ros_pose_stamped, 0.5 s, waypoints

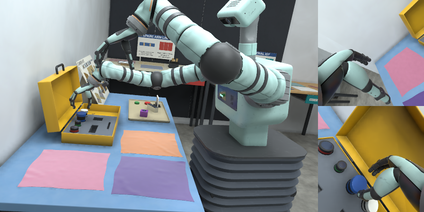R 680 -257 111, 0 -1 -100, 99 10 0, 49, tips 13 9 104, 18 71 105, 3 71 105. L 548 154 372, 0 0 -100, -100 0 0, 81, tips 13 10 103, 18 -89 104, 3 -90 105. Base. Camera 566 955 488, -19 -94 -28, -98 17 11
right_pose: {position: {x: 0.6800, y: -0.2575, z: 0.1115}, orientation: {x: 0.670, y: 0.743, z: -0.002, w: 0.003}}
right_gripper: {position: 0.0493}
right_thumb: {thumb_x: 0.0125, thumb_y: 0.0088, thumb_z: 0.1044}
right_index: {index_x: 0.0175, index_y: 0.0706, index_z: 0.1052}
right_middle: {middle_x: 0.0035, middle_y: 0.0709, middle_z: 0.1051}
left_pose: {position: {x: 0.5480, y: 0.1538, z: 0.3718}, orientation: {x: 0.707, y: -0.707, z: -0.001, w: 0.001}}
left_gripper: {position: 0.0806}
left_thumb: {thumb_x: 0.0127, thumb_y: 0.0103, thumb_z: 0.1033}
left_index: {index_x: 0.0178, index_y: -0.0890, index_z: 0.1043}
left_middle: {middle_x: 0.0034, middle_y: -0.0895, middle_z: 0.1053}
base: {forward: 0.0000, left: 0.0000, turn_left: 0.000}

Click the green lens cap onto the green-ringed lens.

right_pose: {position: {x: 0.6395, y: -0.3193, z: 0.1369}, orientation: {x: 0.670, y: 0.743, z: 0.000, w: 0.000}}
right_gripper: {position: 0.0498}
right_thumb: {thumb_x: 0.0126, thumb_y: 0.0083, thumb_z: 0.1043}
right_index: {index_x: 0.0175, index_y: 0.0709, index_z: 0.1052}
right_middle: {middle_x: 0.0039, middle_y: 0.0706, middle_z: 0.1051}
left_pose: {position: {x: 0.5483, y: 0.1541, z: 0.3715}, orientation: {x: 0.708, y: -0.707, z: -0.001, w: 0.001}}
base: {forward: 0.0007, left: 0.0008, turn_left: 0.000}
